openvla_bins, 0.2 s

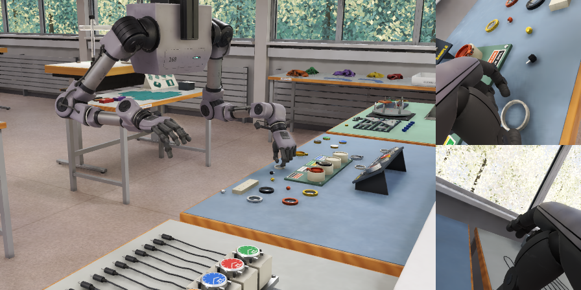R -124 6 1495, 53 84 -12, 47 -41 -78, 96, tips 15 -12 123, 26 105 124, 5 106 125, -16 106 122, -40 102 103. L 249 81 1941, -1 97 24, -32 -23 92, 29, tips 15 -16 108, 24 -76 110, 5 -44 74, -11 -40 66, -27 -38 59. Base. Camera 563, 1 -97 -24

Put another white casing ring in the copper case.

128 128 128 128 128 128 255 128 128 128 128 128 128 128 128 128 128 128 128 128 128 128 128 133 129 128 128 128 77 128 128 128 128 128 128 128 128 128 128 128 128 128 128 128 128 128 128
